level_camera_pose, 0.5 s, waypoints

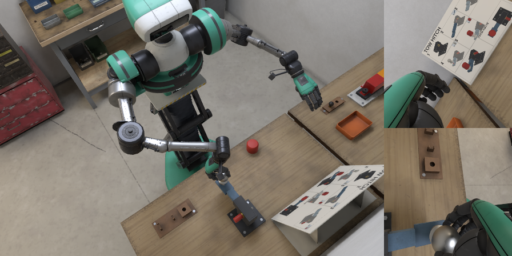R -17 1144 504, 43 90 -5, -90 43 9, 39, tips 15 21 124, 22 74 126, 3 75 126, -12 67 122, -27 70 109. L 391 1106 824, 36 91 -21, -24 30 92, 75, tips 15 -2 124, 21 -91 125, 4 -92 125, -12 -92 122, -27 -90 109. Base. Camera 2166, -11 83 55, 99 13 0
R496786376543590495410543509039t500500500i500500500m500500500r500500500l500500500 L598776456536591479476530592075t500500500i500500500m500500500r500500500l500500500 B500500500

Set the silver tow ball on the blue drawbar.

R495788376543590495410543509025t504545480i498470490m501482494 L598776456536591479476531592074l500496498
